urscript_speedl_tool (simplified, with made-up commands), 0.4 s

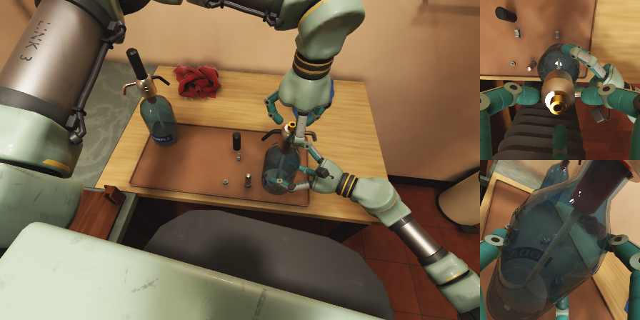R 130 547 348, -81 20 55, 56 -1 83, 106, tips 0 -71 146, 50 28 148, -46 30 147. L 115 386 331, 0 100 0, 91 0 41, 53, tips 0 35 136, 30 -17 136, -30 -17 136. Base. Head 14 57. Camera 1470, 0 84 54, 100 0 0

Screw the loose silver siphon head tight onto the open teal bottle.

right: speedl(in_tool([0.000, 0.000, 0.000, 0.00, 0.00, 0.00]), a=5)
right: rq_move(91)
right: set_thumb([0.000, 0.000, 0.000])
right: set_index([0.000, 0.000, 0.000])
right: set_middle([0.000, 0.000, 0.000])
left: speedl(in_tool([-0.006, 0.005, 0.001, 0.00, 0.00, -2.18]), a=5)
left: rq_move(160)
left: set_thumb([0.000, 0.000, 0.000])
left: set_index([0.000, 0.000, 0.000])
left: set_middle([0.000, 0.000, 0.000])
set_base([0.000, 0.000, 0.000])
set_head([0.00, 0.00])
